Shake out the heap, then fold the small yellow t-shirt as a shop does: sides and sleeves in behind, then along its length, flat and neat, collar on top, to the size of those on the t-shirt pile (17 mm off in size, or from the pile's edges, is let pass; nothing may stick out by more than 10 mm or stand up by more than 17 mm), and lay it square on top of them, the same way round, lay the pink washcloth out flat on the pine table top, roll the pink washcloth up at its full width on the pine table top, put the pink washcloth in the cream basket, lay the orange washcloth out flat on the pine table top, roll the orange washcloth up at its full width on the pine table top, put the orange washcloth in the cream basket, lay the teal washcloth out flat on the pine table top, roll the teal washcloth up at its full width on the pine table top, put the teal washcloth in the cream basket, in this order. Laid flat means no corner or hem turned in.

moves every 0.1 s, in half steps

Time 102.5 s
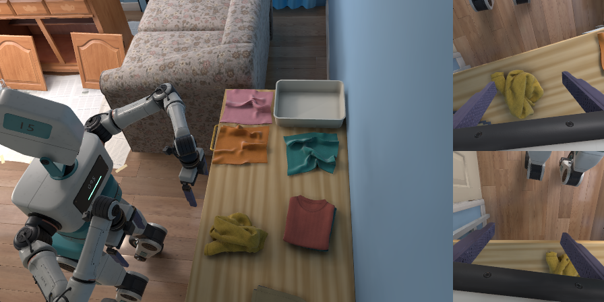C553 R386812390500600500526500596128e360778328 L439817446500600500526500597128e414764516

hold
B502500505
B507500517
B513500532
L502502503 B519501547
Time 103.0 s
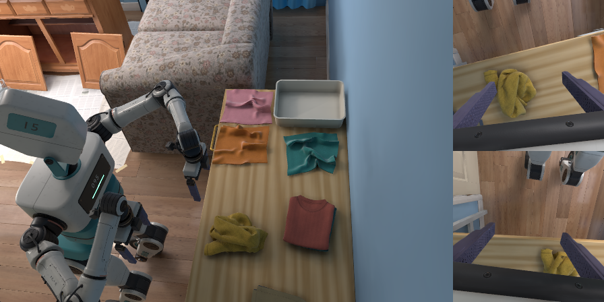C553 R394812394500600500520500598128e368778330 L443817454500600500519500598128e413764520

R502500503 B524502559
R502500503 B528502566
B529501568
L500500500 B527501567
B524502561
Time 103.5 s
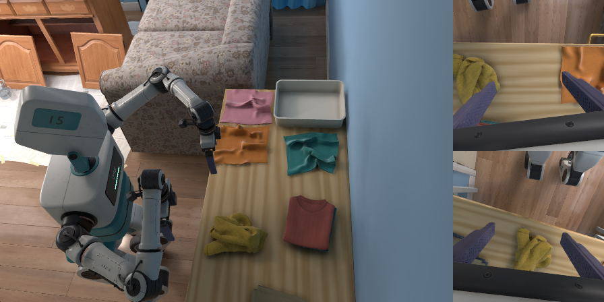C553 R420812414500600500495500600128e410778345 L452817484500600500494500600128e407764540

B521502552
B516501539
L500500497 B509500524
R498500497 B504500506
L499498496 B508500487
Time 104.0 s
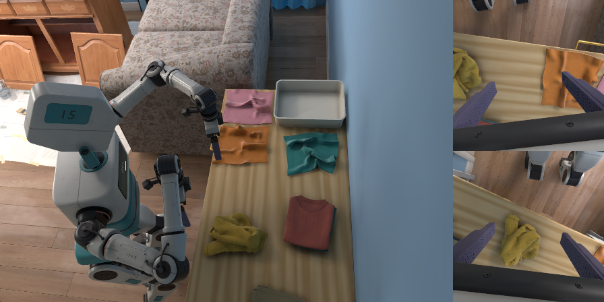C553 R428812424500600500485500599128e430778357 L454817496500600500485500599128e402764550

L500500497 B518499469
R505502497 B529498454
L506502498 B536498443
R500500497 L502500496 B538498438
B536498441
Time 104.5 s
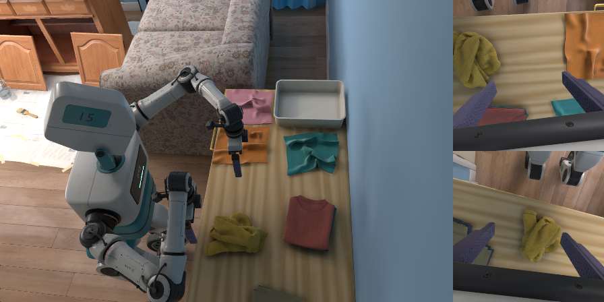C553 R439812407500600500505500600128e427778342 L479817473500600500504500600128e435764537

B531499450
B522499465
L498500504 B510500482
R497498502
R498498504
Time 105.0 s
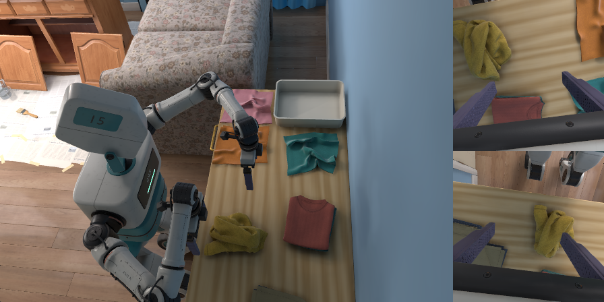C553 R443812399500600500514500599128e425778334 L488817462500600500513500599128e454764527

L500498503
hold
hold
L500500500
hold
hold
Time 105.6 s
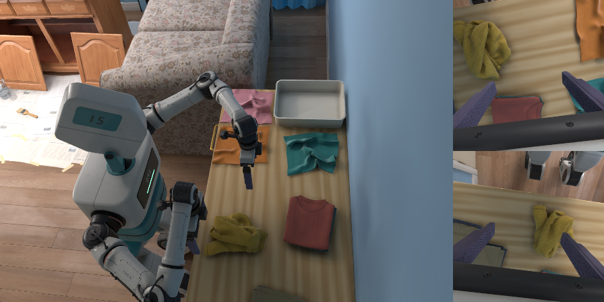C553 R443812399500600500514500599128e425778334 L488817462500600500513500599128e454764527

hold
R504512502500500500460e494492495
R508526504500500500460e490492490
R513540505500500500460e490488493
R517552507500500500460e489486491
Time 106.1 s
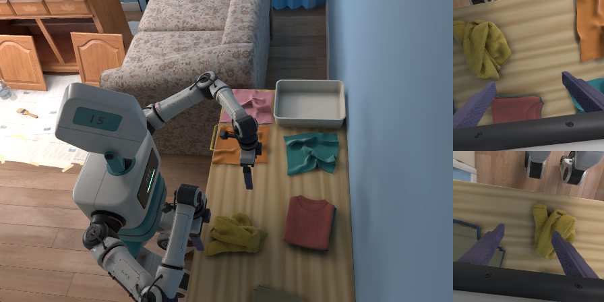C553 R445817400500600500514500599092e423776333 L488817462500600500513500599128e454764527

R519562509500500500460e494494495
R521566509502500499462
R521568509
R523570508
R524570510
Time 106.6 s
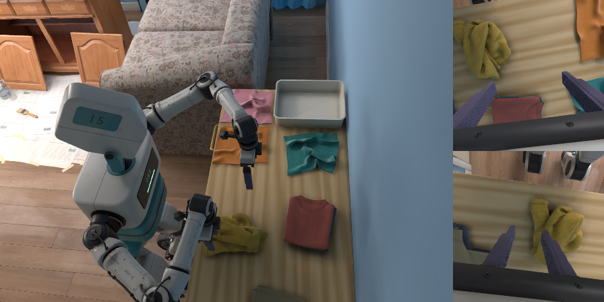C553 R451837402499600500514500599050e424781333 L488817462500600500513500599128e454764527

R523568511
R519564509
R517556507
R515544507499500498500
R511530505
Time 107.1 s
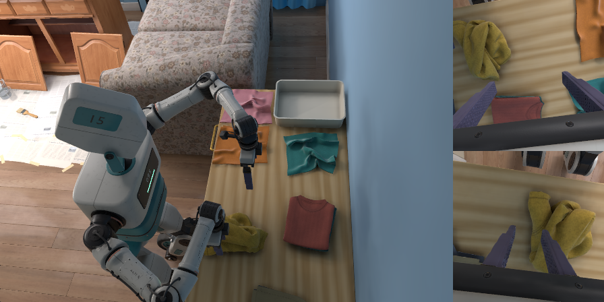C553 R456852405500600500514500599050e427789335 L488817462500600500513500599128e454764527

R507516503
hold
hold
hold
R500506500500500500490
R501516502
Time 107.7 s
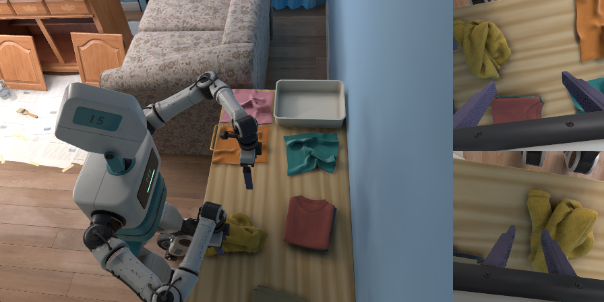C553 R456854405500600500514500599050e427790336 L488817462500600500513500599128e454764527

R502526503
R502532506
R502540506
R502542506502498499500
R501540504
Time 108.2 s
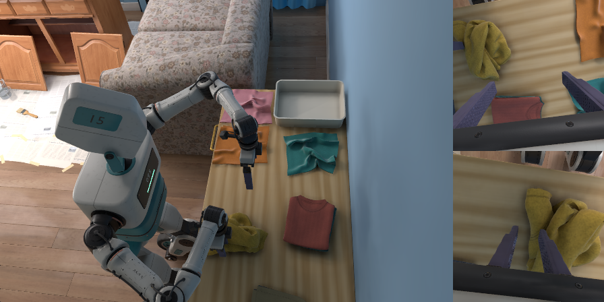C553 R457864406500600500513500599040e428795337 L488817462500600500513500599128e454764527

R502536503
R502528503
R502520503
R501510502e502498503
hold
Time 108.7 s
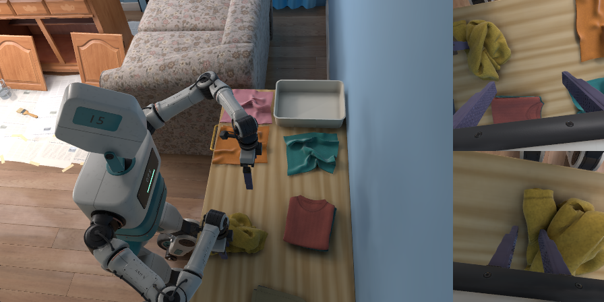C553 R457870407500600500513500599040e428798338 L488817462500600500513500599128e454764527

hold
hold
hold
R500502500
R500504500
R500506500
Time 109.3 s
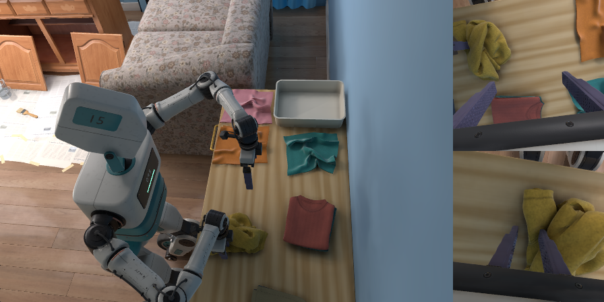C553 R457871407500600500513500599040e428798338 L488817462500600500513500599128e454764527

R500508500
R500508500
R500508500
R498508501
R498508501
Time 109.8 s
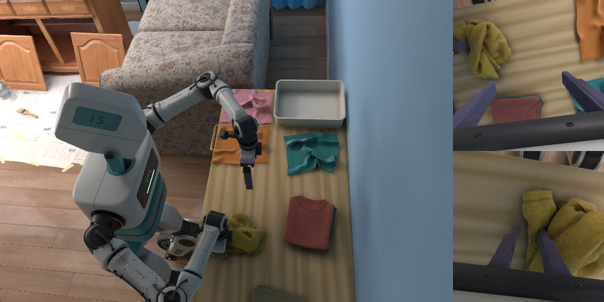C553 R457872407500600500513500599040e428798338 L488817462500600500513500599128e454764527

R500510500
R500510500
R500500500
hold
hold
hold
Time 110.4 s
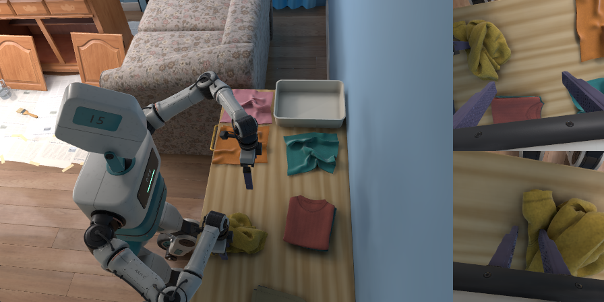C553 R457872407500600501513499599040e428799338 L488817462500600500513500599128e454764527

hold
R500502500
hold
hold
R500504500
hold
hold
R500504500
hold
hold
R500504500500500500491
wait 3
R499504498498500501491
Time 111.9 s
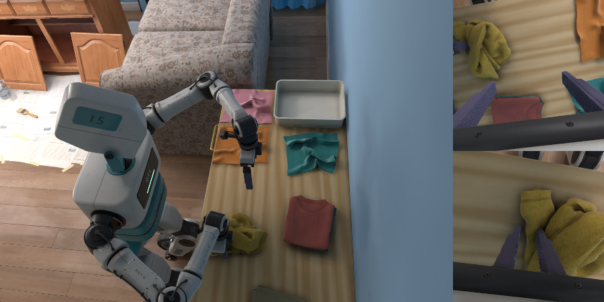C553 R457873407501600501513499599023e427799338 L488817462500600500513500599128e454764527

hold
R499504498498500501491
hold
R500504497498500501494
hold
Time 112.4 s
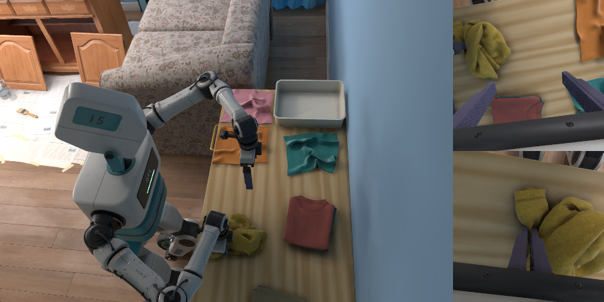C553 R457873407500600501512499599006e428799338 L488817462500600500513500599128e454764527

R500506497500500500497
hold
R499504498
hold
R499504498498502501497
hold
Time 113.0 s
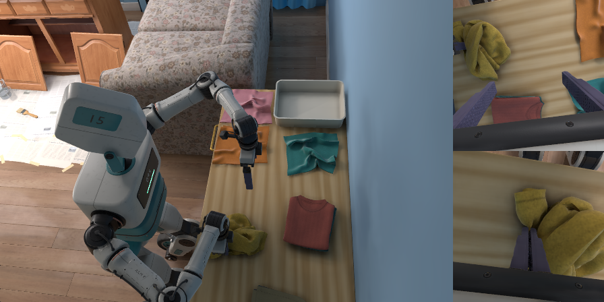C553 R457873407500600501513499599003e428799338 L488817462500600500513500599128e454764527

hold
R500506497
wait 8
R499496498 L498498501497496502460
R499486498 L498498504493490505460
R500472500 L496496508490486507460
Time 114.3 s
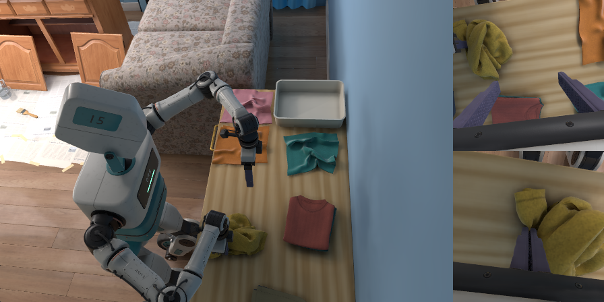C553 R457871407500600500513500599003e428798338 L488817462498600497508504600103e454764529

R500460503 L491494509487482509460
R500452503 L490492510484478512478
R500448503 L490492510482476513500
R498446501 L490492510482476513500
R497446502 L490492510482476513500
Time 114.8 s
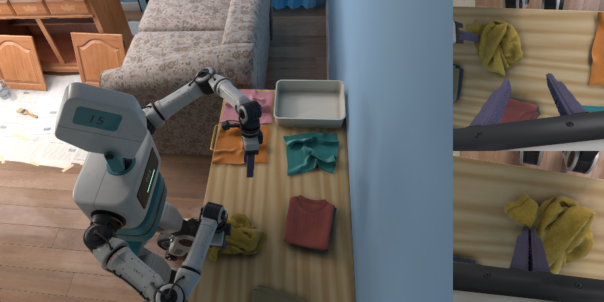C553 R457857408500600500513500599003e428792338 L485814465490597480486519597070e451768538

R497448502 L490490510482476513500
R497448502 L490490510482476513500
R497446502 L490490510482476513500
R497446502 L491490509480476514500
R497448502 L490490507480476514500
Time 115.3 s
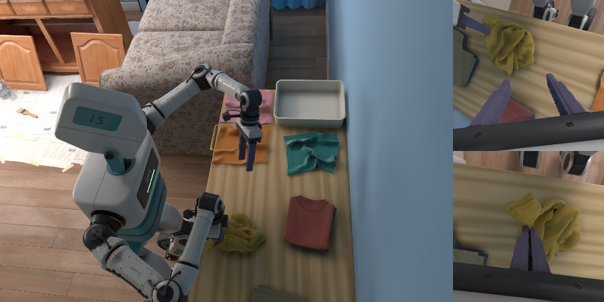C553 R456844408500600500513500599003e429785338 L483812467485591462463531588070e446772548

R497448502499500498500 L490490507482476513500
R497446502 L490488507482476513500
R496446501 L490488507482476513500
R497446502e500466507 L490490507482476513500
R496448501e496452508 L491488504482476513500
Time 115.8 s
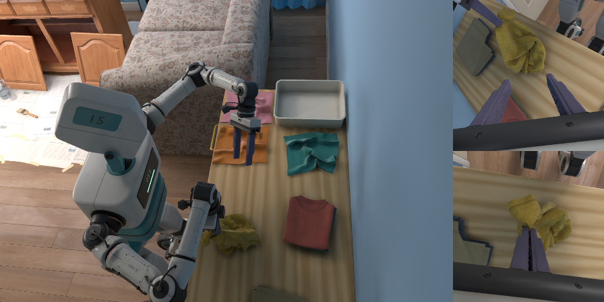C553 R455827409501600500513500599003e429777340 L480808469486580442438539568070e439777558

R496446501e492446506 L491488504482476513500
R496446501e489446505 L491488504480476514500
R496446501e487448507 L491488504480480514500
R496448501498500501500e490454510 L489488505483486514500
R496446501e489456508 L488488504484490516500
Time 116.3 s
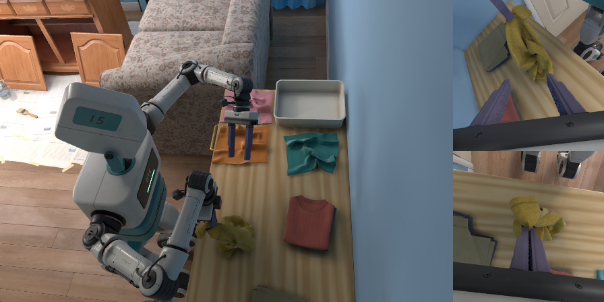C553 R454813409500600499513501599003e426763341 L477805471489567427422539549070e431781566

R496446501e486456508 L485488503484494516500
R493446500e486460508 L486488505482494516500
R493446500e483460507 L486488505482494516500
R494446502e480456510 L486486505484494516500
R494446502e475452510 L486486505484496516500
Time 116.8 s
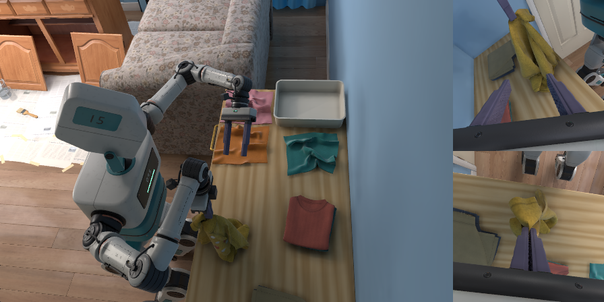C553 R452798409500600499513501599003e422751344 L473801472484553417414534538070e425784570

R491446501e474454511 L486486505483496517500
R491446501e479462512 L486488505483494517500
R491446501e479464512 L486488505484494516500
R491446501e476460515 L486488505484494516500
R491446501e473460517 L485486503483494517500
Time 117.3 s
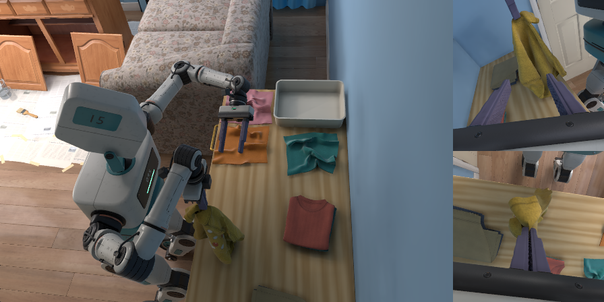C553 R450783410500600499513501599003e415740347 L469798473482536409407524528070e420787574

R491446501e471460518 L485486503483494517500
R491446501e470462519 L486486505484496516500
R491446501e471464521 L485486506484496516500
R491446501e478472521 L485486503483494514500
R490444503e485478520 L485486503482494516500
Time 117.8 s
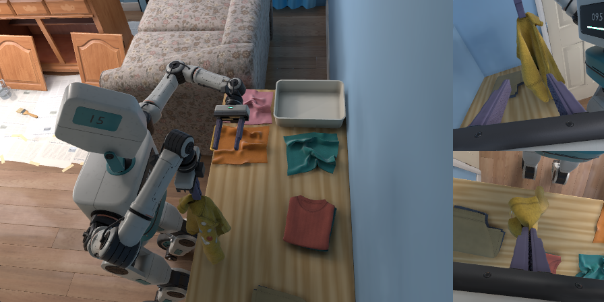C553 R447769410500600499513501599003e408730353 L466794474482521404403515521070e413788577

R490446503e482476523 L485486503483494517500
R491446501e480476524 L485486503484494516500
R490450500e476474525 L485488503486496515500
R491456501e465468530 L490490503488496514500
R494466502e462470530 L491492501490496510500
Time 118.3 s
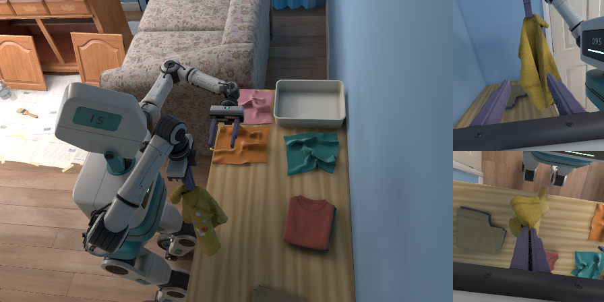C553 R445754410500600499513501599003e402723360 L462791475486503401401502514070e406789579

R496476501e469478522 L493494500492498506500
R497488500e482488513 L497496500495500503500
R500496500
hold
hold
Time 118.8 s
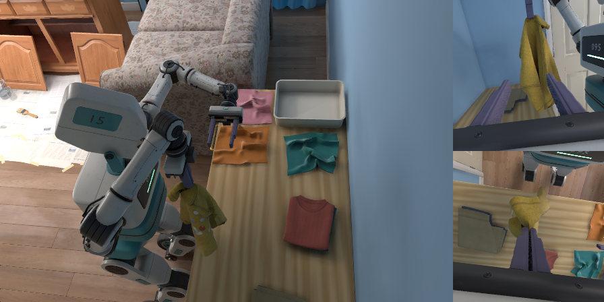C553 R444752411500600499513501599003e398720364 L461790475486500401401500514070e405789580

hold
hold
hold
hold
hold
